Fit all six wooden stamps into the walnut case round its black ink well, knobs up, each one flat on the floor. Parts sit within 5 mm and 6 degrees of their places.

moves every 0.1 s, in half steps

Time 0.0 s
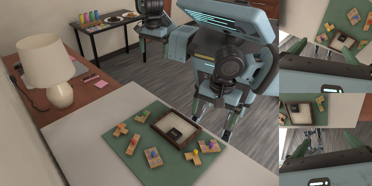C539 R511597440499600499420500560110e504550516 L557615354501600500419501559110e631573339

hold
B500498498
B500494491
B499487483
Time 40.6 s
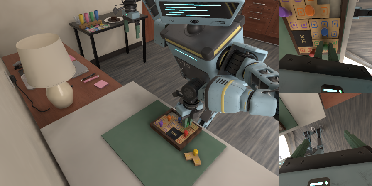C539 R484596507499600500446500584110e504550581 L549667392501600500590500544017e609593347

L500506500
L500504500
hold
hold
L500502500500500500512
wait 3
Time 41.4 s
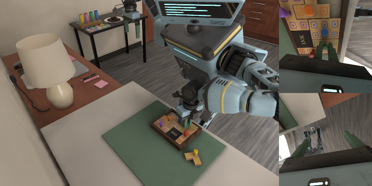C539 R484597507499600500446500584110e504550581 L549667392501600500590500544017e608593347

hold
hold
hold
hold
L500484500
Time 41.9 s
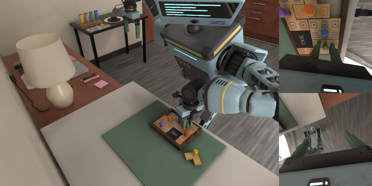C539 R484596507499600500446500584110e504550581 L549668392501600500590500544029e608594346

L500468500500500500512e506478505
L499458498
L502456493500506500500
L502470470500526500500
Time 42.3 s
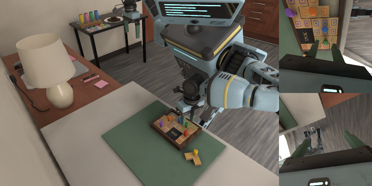C539 R484597507499600500446500584110e504551581 L549660391500600500590500543041e611590347

L503488447500548500500
L506498429500562500500e549536496
L505502419500572500500e548534498
L506508415500576500500
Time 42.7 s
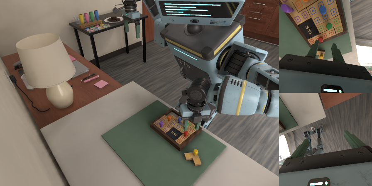C539 R484597507499600500446500584110e504550581 L550658376500600500600500499041e621595347

L506514415498578501500
L507518419498574501500
L505520434500560500500
L503516455500542500500
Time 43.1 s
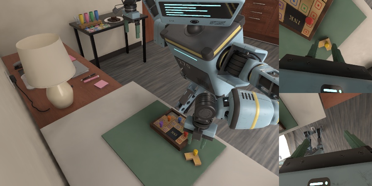C539 R484596507499600500446500584110e504551581 L552661359500600501586500448041e627600347

L500508479498522501500
hold
hold
hold
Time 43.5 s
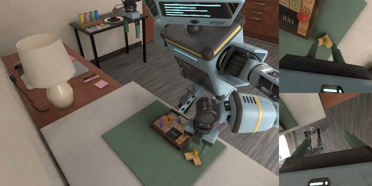C539 R484596507499600500446500584110e504550581 L552662357500600500580500440041e628600347

L500512500
L500524500
L500532500
L500532500e494502500
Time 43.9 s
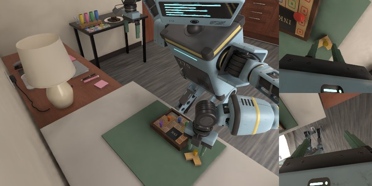C539 R484597507499600500446500584110e504550581 L552667357500600500580500440041e628602347

L500524500
L500514500500500500460
L500508500
L500504500
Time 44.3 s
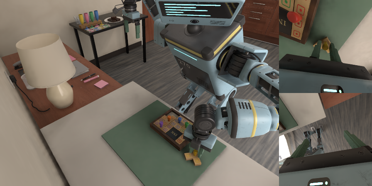C539 R484597507499600500446500584110e504550581 L552671357501600500580500440020e627602347

hold
hold
L499484504
L497464511500496500500
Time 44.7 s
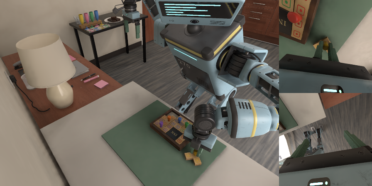C539 R484597507499600500446500584110e504550581 L552670357501600500580500440017e627601347

L492444529500490500500
L488432550500486500500
L482434572500480500500e466464500
L477446590500476500500
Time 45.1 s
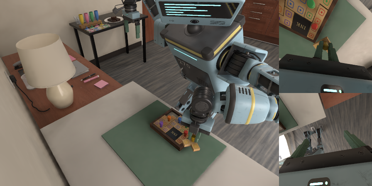C539 R484597507499600500446500584110e504550581 L549656367500600500586500450017e623596347

L472468602500472500500
L470488611500468500500
L472498615502466499500e405464510
L471502613502468499500e399460518
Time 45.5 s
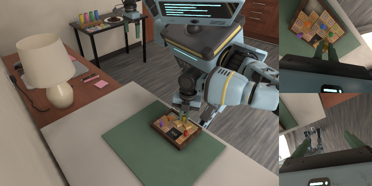C539 R484596507499600500446500584110e504550581 L543652391500600499596499471017e605588348

L473502604500470500500
L474500595500472500500
L480502579502476501500
L484508559502482501500
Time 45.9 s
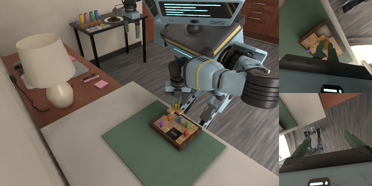C539 R484597507499600500446500584110e504550581 L537652412501600498600499491017e584582354

L490524536502490499500
L494538516500494500500
L499542502e486512502
L500536500
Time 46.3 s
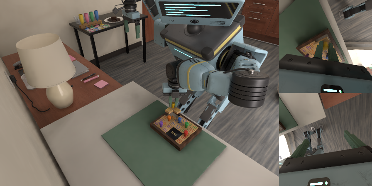C539 R484597507499600500446500584110e504550581 L536659417501600499600499497017e577584356

L500520500
hold
hold
hold
L500504500
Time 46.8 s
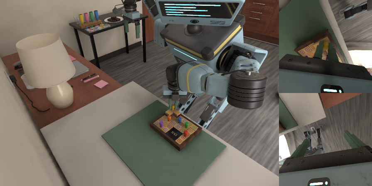C539 R484596507499600500446500584110e504550581 L536662417500600499600500497017e577585356

L500508500502500499500
L500512500
L500512500
L500512500
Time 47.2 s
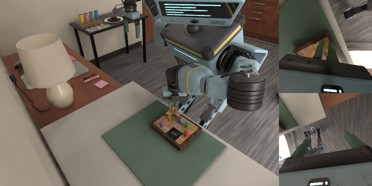C539 R484597507499600500446500584110e504550581 L536664417501600500600499497017e576587356

L500512500
L500512500
L500510500
L500508500
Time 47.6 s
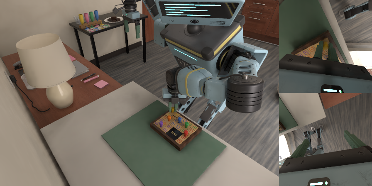C539 R484597507499600500446500584110e504550581 L536667417501600500600499497017e576589356

L500506500
hold
hold
L500502500500500500512
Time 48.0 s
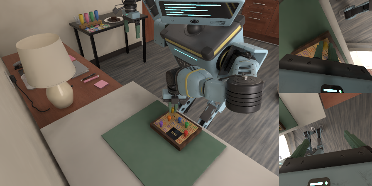C539 R484596507499600500446500584110e504550581 L536667417501600500600499497017e575589356

hold
hold
hold
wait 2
L500484500
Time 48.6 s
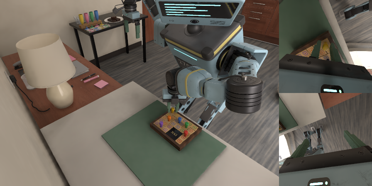C539 R484597507499600500446500584110e504550581 L536667417501600500600499497029e575589356

L500466500
L499446498
L499432498499500498512
L499424498e519456507
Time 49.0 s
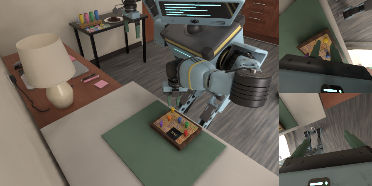C539 R484596507499600500446500584110e504550581 L536654417501600499600499497038e578584356

L500426500
L500442500
L500462500
L499480498
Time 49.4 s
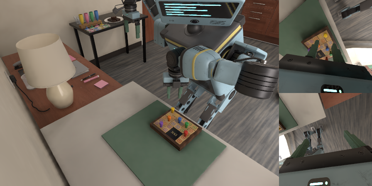C539 R484597507499600500446500584110e504550581 L536643417501600499600499497041e582577357

hold
hold
hold
hold
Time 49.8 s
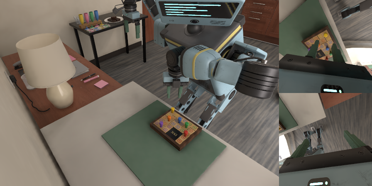C539 R484597507499600500446500584110e504550581 L536642417501600500600499497041e582577357

hold
hold
hold
hold
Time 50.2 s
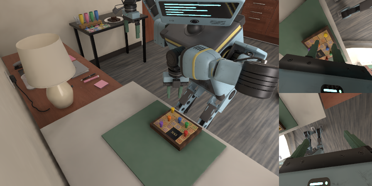C539 R484597507499600500446500584110e504550581 L536643417501600500600499497041e582577357

done
